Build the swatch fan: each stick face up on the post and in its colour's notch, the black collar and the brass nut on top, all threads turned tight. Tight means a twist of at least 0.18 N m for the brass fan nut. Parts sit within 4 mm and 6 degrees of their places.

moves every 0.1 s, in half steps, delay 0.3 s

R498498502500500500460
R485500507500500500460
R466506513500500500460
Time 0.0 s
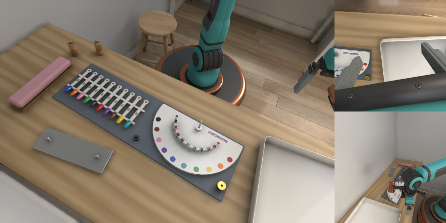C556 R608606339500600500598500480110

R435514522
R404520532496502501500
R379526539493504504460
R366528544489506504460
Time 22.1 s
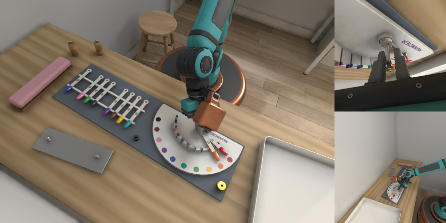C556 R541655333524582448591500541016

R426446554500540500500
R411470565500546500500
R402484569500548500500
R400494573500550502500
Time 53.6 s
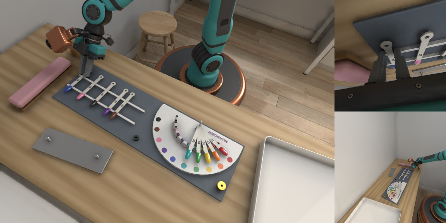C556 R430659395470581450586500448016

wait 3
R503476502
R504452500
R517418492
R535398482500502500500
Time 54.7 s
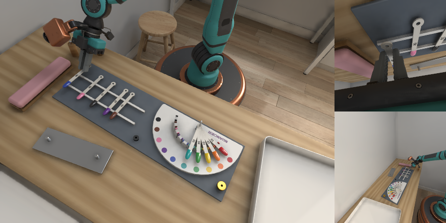C556 R431650394470581450586500448011

R628482427498506499500
R629492427
R630496427498504499500
R629498426498504499500
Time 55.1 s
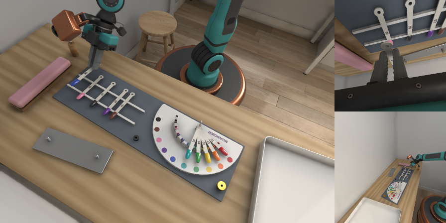C556 R446639385468581451584501446011

R631498426498504499500
R630498425498504499500
R629498424498504499500
R631498424500504500500
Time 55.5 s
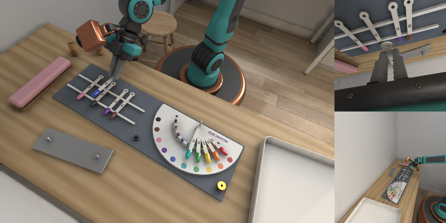C556 R466639374467581452583501443011

R630498423500504500500
R630498425498504499500
R629498426499504497500
R628498425499504497500
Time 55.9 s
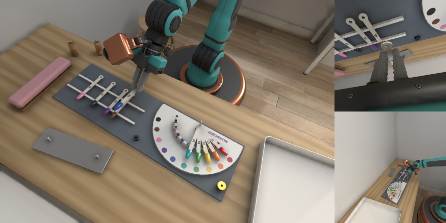C556 R486639362465581453581501441011

R630498425499504497500
R629500424498504499500
R625502426500504500500
R617508433
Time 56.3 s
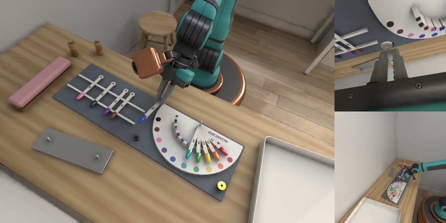C556 R505638350464581454579500439011

R592518447
R564526465
R535522480499500497500
hold
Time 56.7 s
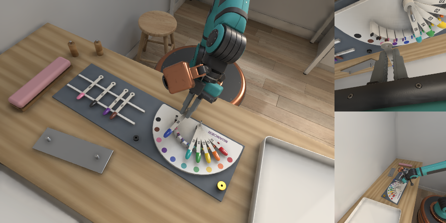C556 R525639338463581455578501437011

R505504498
hold
hold
hold
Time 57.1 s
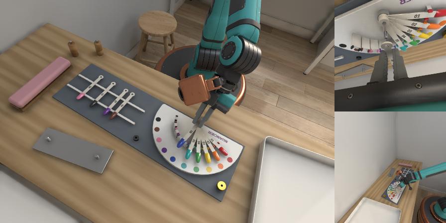C556 R533642334463581455578500437011

hold
R499498502
hold
R497498501
hold
R499498502
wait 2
R501506503
R501512503
R501516503
R499514502
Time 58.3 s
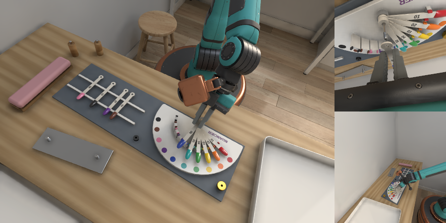C556 R533643333463581455578500437011

R499512502
R499510502
hold
hold
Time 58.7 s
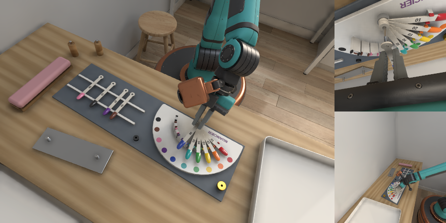C556 R533645334463581455578500437011

hold
hold
R500508500
R500518500
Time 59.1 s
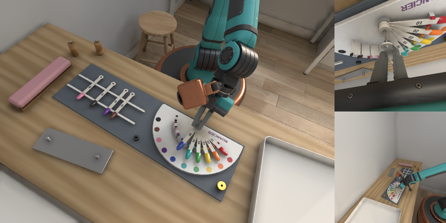C556 R533646334463581455578500437011

R500528500
R499530502
R499524502
R499516502500500500510
R499508502500500500505
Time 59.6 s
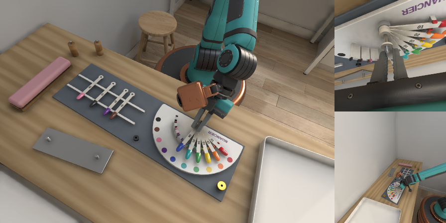C556 R533649334463581455578500437011

hold
hold
hold
hold
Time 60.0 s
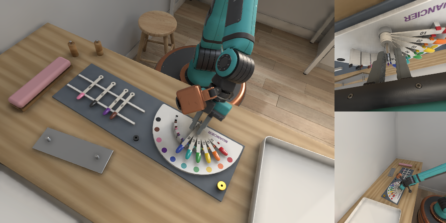C556 R533652334463581455578500437018

R502476501
R496452505
R476430520
R449426541500498500500
R419442564500496500500
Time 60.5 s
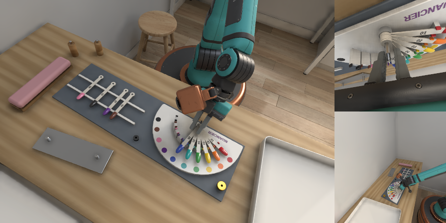C556 R533651334464581455578500437016

R398460581500492500500
R384480589500492500500
R379490595500492500500
R377496595502492501500
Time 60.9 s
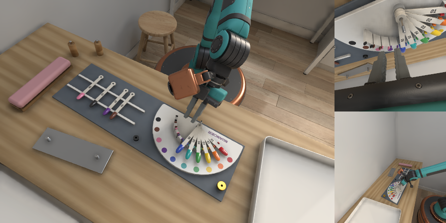C556 R525641340464582454578500438016

R376498596502492501500
R376498597502492501500
R376498596501494503500
R375504595501494503500
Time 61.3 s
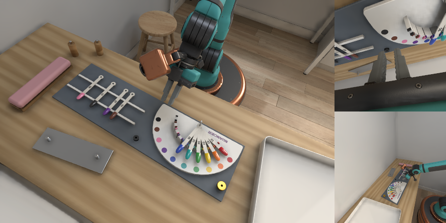C556 R506640354467582453582499442016

R375514587501494503500
R381540569502494501500
R393562546502494501500
R422572520
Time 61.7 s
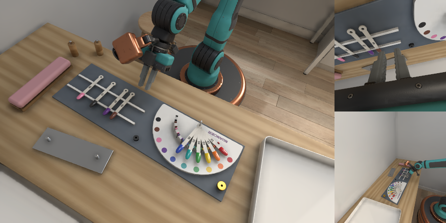C556 R487640368469582452584500446016

R450566501
R477546495
hold
hold
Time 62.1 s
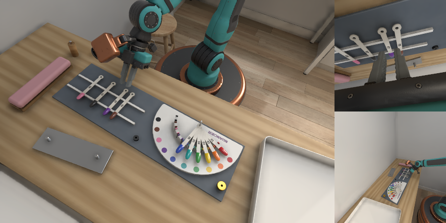C556 R471649375471582451586500448016

hold
hold
R497512493
R495524490
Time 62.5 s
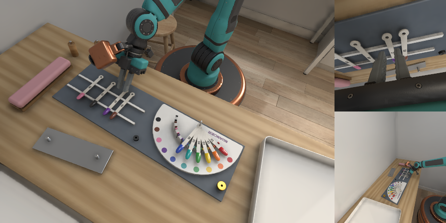C556 R469653374470582452586500448016

R492532486
R495530490
R496520495
hold
R500504500
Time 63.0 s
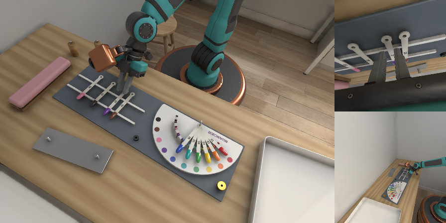C556 R469656373470582452586500448016

hold
hold
R502498501500500500491
hold
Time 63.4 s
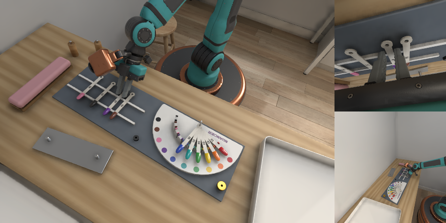C556 R468659372470582452586500448016

hold
hold
hold
hold
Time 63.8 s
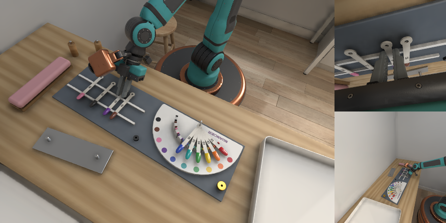C556 R468659372470582452586500448011

R502476501
R504452500500502500500
R516418494500506500500
R532398483500510500500
R562400466500516500500
R587416450500520500500
R610444439500524500500
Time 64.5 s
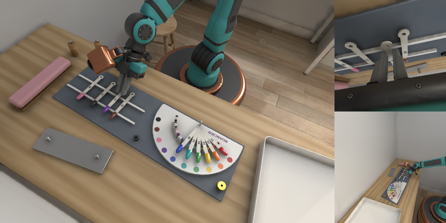C556 R468654372470582452585500447011

R619466432497524501500
R624484430497526501500
R627494428498526499500
R629496428498526499500
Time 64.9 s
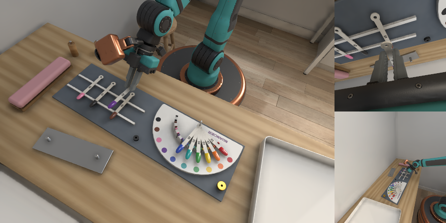C556 R480640365465583456580501439011

R629498428499524497500
R629498428498524499500
R629500429501524498500
R626504429500522498500
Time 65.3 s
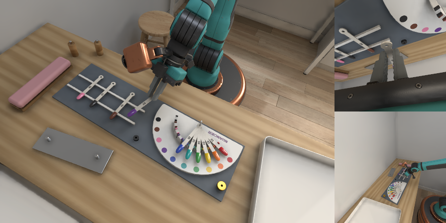C556 R499639354459582461570501429011

R617508434500518498500
R593518448
R564526466
R535524483
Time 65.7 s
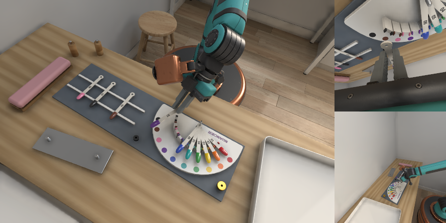C556 R518638343454582466560501420011

hold
R506506499
hold
hold
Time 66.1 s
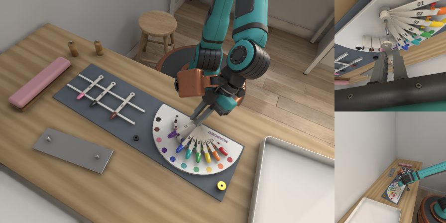C556 R530641336453582468557501418011

hold
R500506502
R500512502
R500516502
R500514502
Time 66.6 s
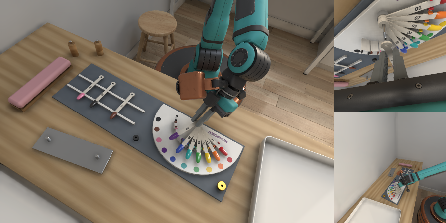C556 R531643335453582468557500418011

R500512502
R500510502
hold
hold
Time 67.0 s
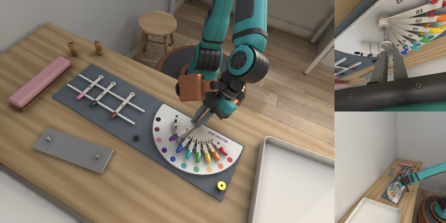C556 R531645335453582468557500418011

R500500502
hold
hold
R500508500
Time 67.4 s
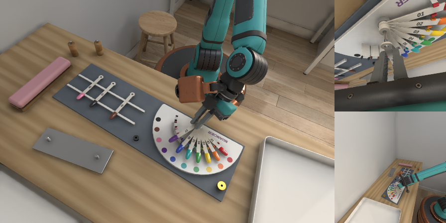C556 R531646335453582468557500418011

R500516500
R500524500
R500524502
R500520502
R500514502500500500510
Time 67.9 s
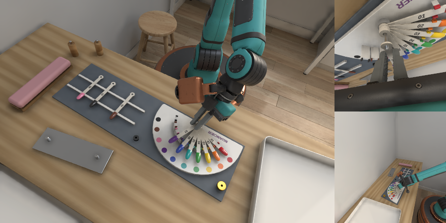C556 R531648335453583468556500417011

R500508502500500500505
hold
hold
hold
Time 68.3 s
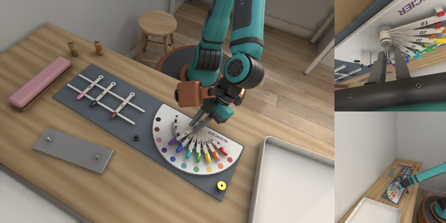C556 R531651335453583468557500418020

hold
R500478500
R497456504
R477436517
R452428535500496500500
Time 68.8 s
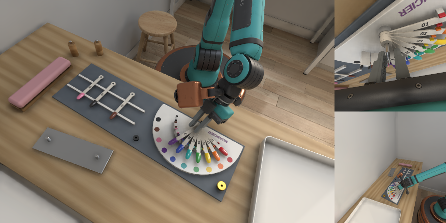C556 R531652335453583468557500418016

R423442556498492500500
R402462572498488502500
R389480581498484502500
R385490587500484502500
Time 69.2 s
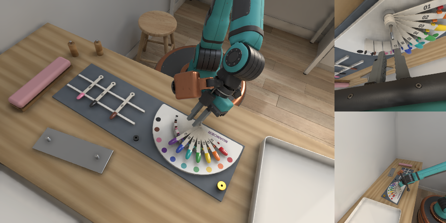C556 R529644337453583468557500418016

R382496586500482502500
R381498587500482502500
R381498587500482502500
R382496587499482502500
